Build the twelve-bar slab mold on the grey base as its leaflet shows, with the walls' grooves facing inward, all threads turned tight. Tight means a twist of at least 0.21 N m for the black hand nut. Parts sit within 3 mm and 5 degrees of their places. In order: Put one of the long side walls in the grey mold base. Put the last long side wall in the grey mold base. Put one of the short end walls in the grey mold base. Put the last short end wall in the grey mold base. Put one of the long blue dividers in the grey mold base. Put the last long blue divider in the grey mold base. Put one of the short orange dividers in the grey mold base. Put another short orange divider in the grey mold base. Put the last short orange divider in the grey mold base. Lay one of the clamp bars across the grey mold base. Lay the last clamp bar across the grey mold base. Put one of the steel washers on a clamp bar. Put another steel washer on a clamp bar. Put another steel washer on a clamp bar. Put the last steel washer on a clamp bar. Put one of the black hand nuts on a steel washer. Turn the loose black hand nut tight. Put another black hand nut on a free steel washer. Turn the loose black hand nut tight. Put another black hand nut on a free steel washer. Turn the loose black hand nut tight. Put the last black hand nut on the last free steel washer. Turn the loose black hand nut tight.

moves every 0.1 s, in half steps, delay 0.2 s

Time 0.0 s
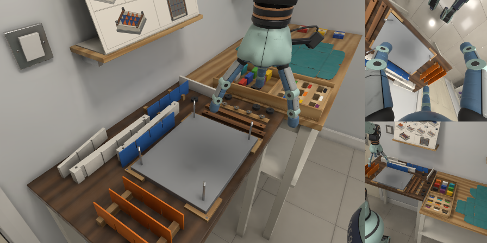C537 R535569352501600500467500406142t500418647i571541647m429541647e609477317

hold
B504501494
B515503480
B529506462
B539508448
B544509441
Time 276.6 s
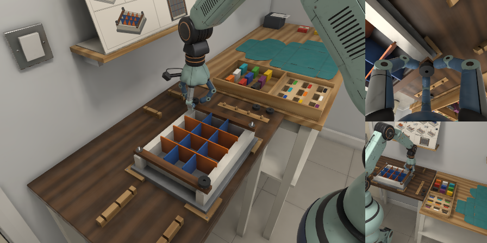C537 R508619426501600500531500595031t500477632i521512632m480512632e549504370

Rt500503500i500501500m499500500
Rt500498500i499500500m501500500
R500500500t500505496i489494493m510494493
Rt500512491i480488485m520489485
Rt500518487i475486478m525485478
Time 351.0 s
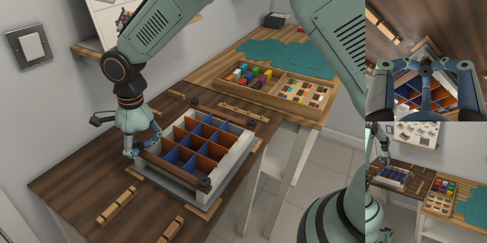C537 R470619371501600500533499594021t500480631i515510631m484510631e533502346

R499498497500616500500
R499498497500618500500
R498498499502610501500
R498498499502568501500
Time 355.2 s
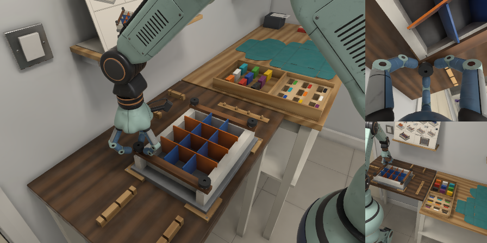C537 R470618371501600500502500400037t500473633i523513632m477514633e533502346

R500500500501382498500
R500500500500408500500
R500500500500456500500
hold
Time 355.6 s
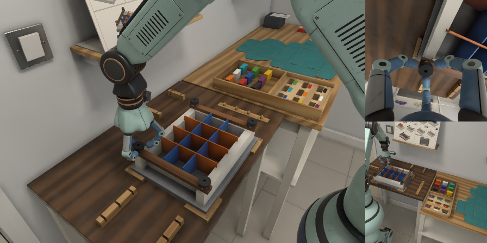C537 R470618370501600501577500437037t500473633i523513632m477514633e533502346

hold
Rt500505500i496498501m504497500
hold
Ri496498500m504497500
Rt500503500i495498500m505497500
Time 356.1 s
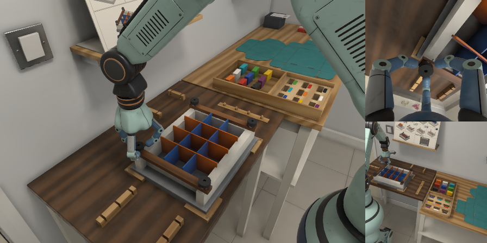C537 R470618371501600501584500445036t500474633i523513632m478513633e533502346

Rt500498500i495497500m505497500
Ri499500500
Rt500503498i495497497m505497497
Rt500512494i485492489m515492489
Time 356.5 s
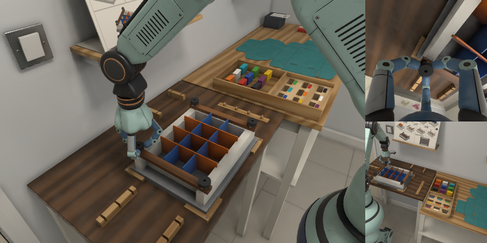C537 R470618371501600501584500445026t500477633i518510634m483510633e533501346

Rt500518489i477487481m522488480
Rt500514491i480489484m519489484
R500498500500508500500t500511493i483491487m517490487
R500498500500548500500
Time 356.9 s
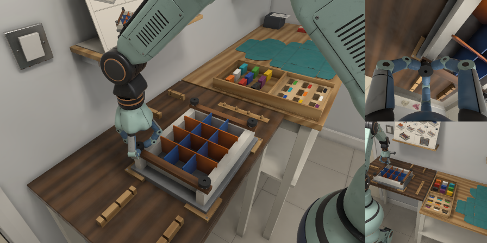C537 R470619371501600501584500445022t500480631i517509632m484509632e533502346

R500498500499592502500
R500498500499612502500t500512493i481491487m518489486
R500498500500616500500t500514491i479490484m520488483
R500498500500618500500t500516489i477489481m522487480
